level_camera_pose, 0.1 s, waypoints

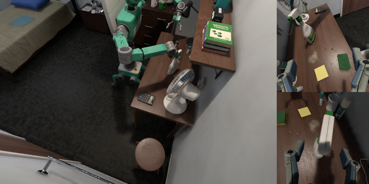R 347 791 874, 46 77 45, 69 0 -72, 83. L 366 748 1204, -26 64 -72, -92 7 39, 116. Base. Camera 1030, 2 85 53, 100 -2 0
R587698468546577545569500428083 L591687551474564428408507539116 B500500500

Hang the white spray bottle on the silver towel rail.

R588702470548576544568500427071
